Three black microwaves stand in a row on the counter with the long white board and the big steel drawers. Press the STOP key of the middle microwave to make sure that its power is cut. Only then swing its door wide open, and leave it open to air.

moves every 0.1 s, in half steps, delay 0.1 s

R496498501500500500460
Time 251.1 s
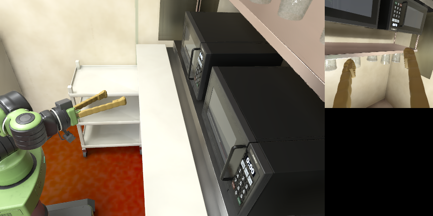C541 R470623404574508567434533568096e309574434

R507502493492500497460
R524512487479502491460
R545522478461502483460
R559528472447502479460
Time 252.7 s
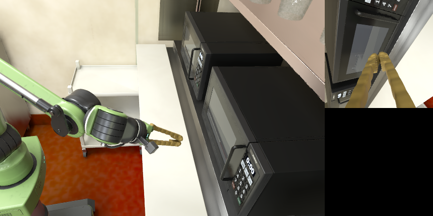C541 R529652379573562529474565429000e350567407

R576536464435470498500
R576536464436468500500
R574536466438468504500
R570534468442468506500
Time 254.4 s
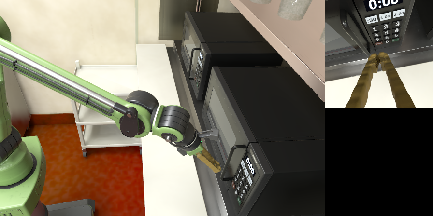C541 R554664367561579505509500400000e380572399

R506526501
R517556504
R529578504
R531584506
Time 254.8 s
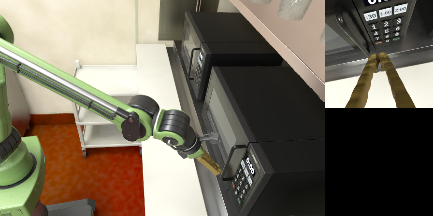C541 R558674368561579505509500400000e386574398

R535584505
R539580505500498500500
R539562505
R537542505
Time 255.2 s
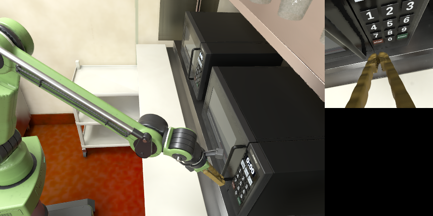C541 R565690369562578506509500400000e399580395

R531518506
R523504503
R516496500
R512496500
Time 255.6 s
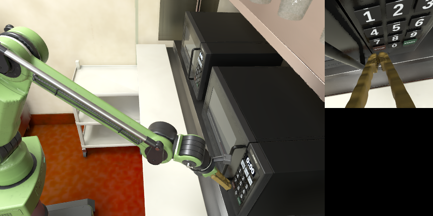C541 R572694370561579506510500400000e405583394

R512496500
R510496501
hold
hold
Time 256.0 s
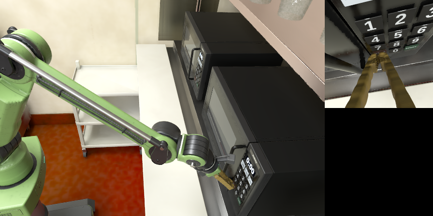C541 R574694370561579506510500400000e406584394

R471486496
R437470496500500500530
R417446501
R427432510
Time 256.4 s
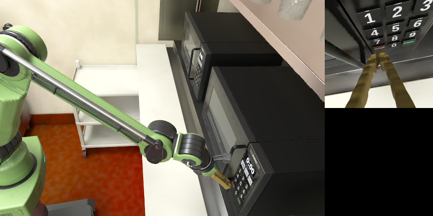C541 R566690370561579506510500400000e396578396

R455420522500500502500
R478410533
R511418541500500502500
R539434539
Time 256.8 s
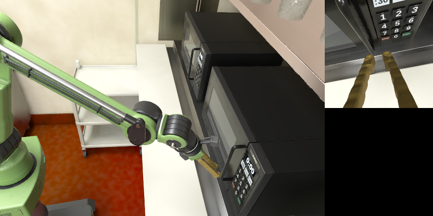C541 R558673376560580506509500400025e385574400

R552464527
R550490514500500500464
R539504503
R525504503
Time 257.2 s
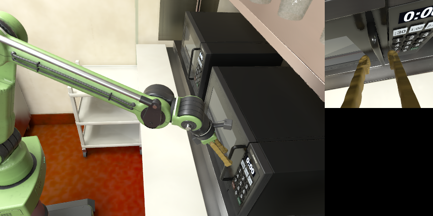C541 R569667381559581505509500400036e393576400

R508500501
hold
hold
hold
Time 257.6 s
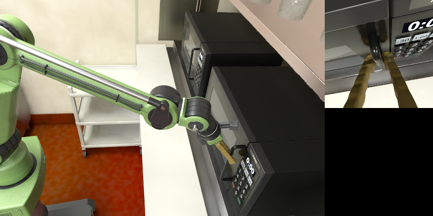C541 R571668381559580505509500400011e394577400

hold
hold
R488496502500502500500
R469496498500508500500
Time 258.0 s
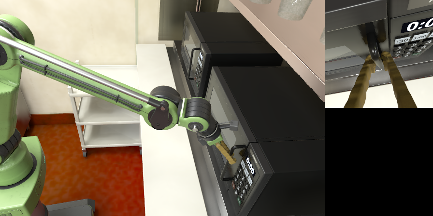C541 R571668381559580505509500400010e393577400

R445496497500514500500
R423496498500520500500
R410496504500522500500
R400496509502524500500
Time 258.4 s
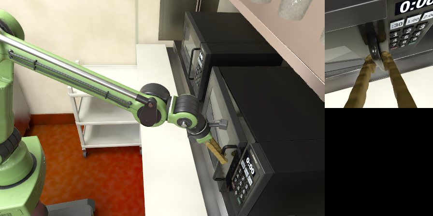C541 R559668381560580498497500400010e381572403

R395496514502526502500
R396496520500526502500
R396496526500526502500
R397496530502526502500
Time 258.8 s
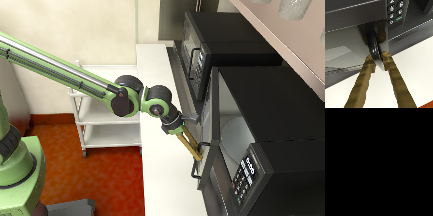C541 R538668384558580486477499403010e361568407

R400496535502528502500
R403496541502528502500
R403494547500526500500
R406494553500526500500
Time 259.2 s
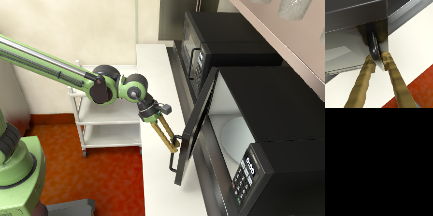C541 R517668392554580474457499410010e344566409

R409494556502526502500
R411494562504528503500
R414494566505528505500
R419494571505526505500
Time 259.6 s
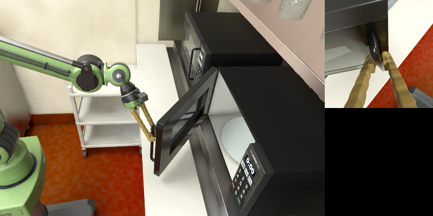C541 R496668406545581462437499422010e333567407

R421494575507526505500
R426494580507528505500
R430494584507528505500
R433494588507528505500
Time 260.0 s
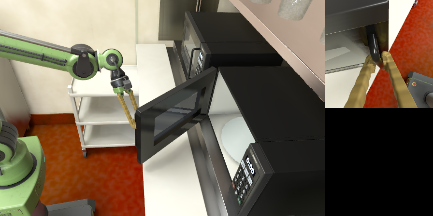C541 R481669422534583456422499437010e331567404

R439494591509528505500
R444494592509528505500
R448494596506526503500
R453494599506526503500
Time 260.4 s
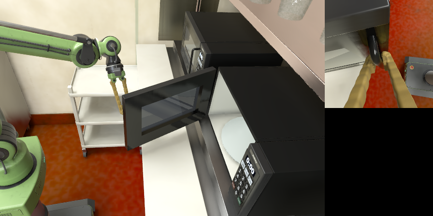C541 R471669439524586454412499453010e337567404

R457494601508528503500
R463494604508528503500
R468494605508528503500
R472496607508528503500
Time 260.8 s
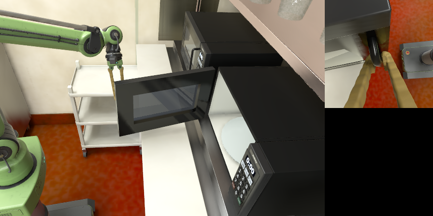C541 R464669460513588453404499472010e347566411

R477496604508526501500
R483496597508524501500
R487496584506522501500
R491496570506518501500
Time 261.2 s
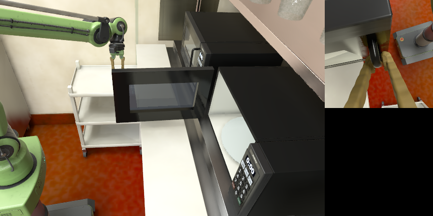C541 R461669480503590456400500492010e356567420

R492496549504512501526
R494496529504506501500
R494496515
hold
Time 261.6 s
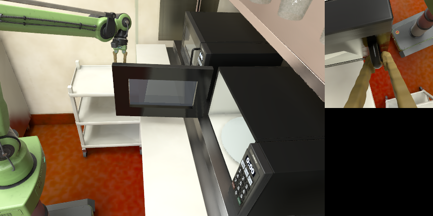C541 R460669489499591458400499500015e360568424

R500498502500500500500
hold
hold
hold
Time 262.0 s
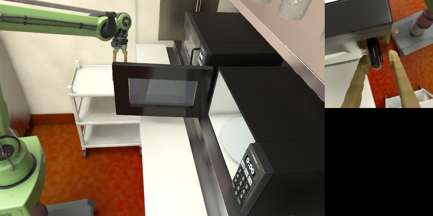C541 R460668490499591458400499500036e360568424

hold
R497486523
R496472545
R496460561
R494452563
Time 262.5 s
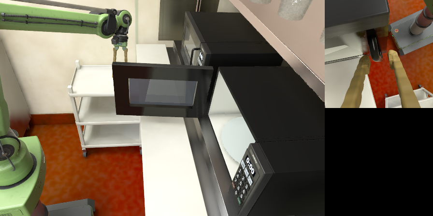C541 R460664498499591458400499500036e362569427

R496446561
R495442553
R497442535
R496450519
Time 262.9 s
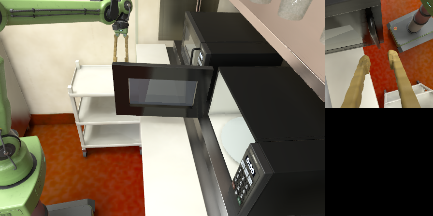C541 R460653508499591458400499500036e365570432

R497470506
R496488501
hold
hold
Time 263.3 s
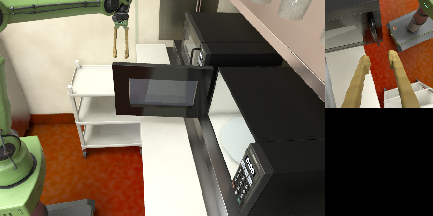C541 R460648510499591458400499500036e364570432

R498498500
hold
R498498502
hold
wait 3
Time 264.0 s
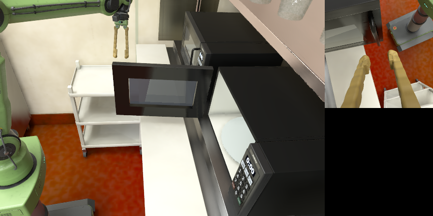C541 R460648510499591458400499500036e365570432

hold
hold
hold
hold
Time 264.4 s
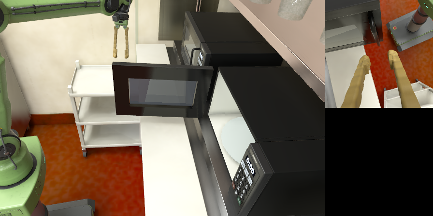C541 R460648510499591458400499500036e365570432

hold
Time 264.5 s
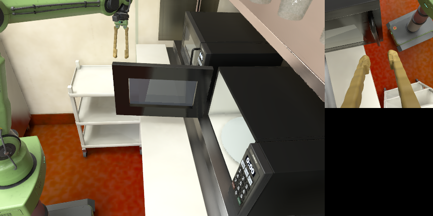C541 R460648510499591458400499500036e365570432

hold
hold
hold
hold
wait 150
done
